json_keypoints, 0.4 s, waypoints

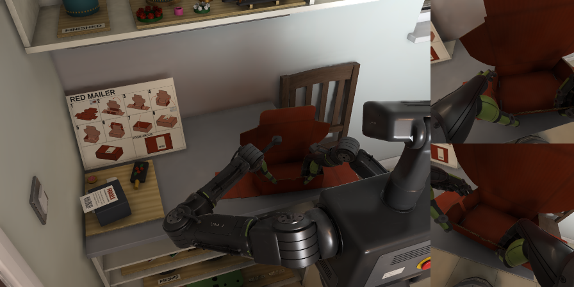R 420 -41 833, -14 39 -91, 98 -9 -19, 0, tips 15 35 123, 19 47 123, 3 48 124, -13 48 121, -27 48 109. L 460 95 857, -16 -45 -88, -97 -8 22, 96, tips 26 -2 126, 24 -134 104, 4 -131 108, -13 -131 105, -31 -125 83. Base. Camera -335 487 1794, 72 -19 -66, -29 -96 -3
{"right": {"points": [437.0, -88.0, 941.7, 410.6, -39.9, 834.5, 430.2, -41.7, 830.8], "thumb": [15.5, 34.9, 122.8], "index": [19.3, 47.0, 122.9], "middle": [2.6, 47.9, 123.9], "ring": [-12.6, 47.9, 121.3], "little": [-27.0, 47.6, 108.8]}, "left": {"points": [479.5, 148.4, 963.0, 404.1, 90.3, 869.8, 516.9, 99.7, 844.8], "thumb": [25.8, -2.1, 125.9], "index": [24.5, -133.6, 103.9], "middle": [3.8, -131.0, 107.6], "ring": [-12.7, -130.6, 104.8], "little": [-30.7, -125.2, 83.2]}, "base": [0.0, 0.0, 0.000]}

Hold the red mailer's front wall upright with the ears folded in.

{"right": {"points": [436.6, -88.3, 937.9, 409.5, -40.6, 830.7, 429.0, -42.4, 826.8], "thumb": [15.7, 64.9, 108.8], "index": [19.8, 33.8, 115.9], "middle": [5.6, 36.8, 116.9], "ring": [-12.0, 44.5, 119.5], "little": [-27.0, 47.4, 108.8]}, "left": {"points": [469.7, 147.0, 950.0, 401.9, 91.1, 849.8, 516.6, 99.8, 834.5], "index": [21.5, -130.0, 107.3], "middle": [4.2, -130.3, 108.8], "ring": [-12.7, -130.8, 104.7], "little": [-30.4, -125.1, 83.4]}, "base": [0.0, 0.2, 0.000]}
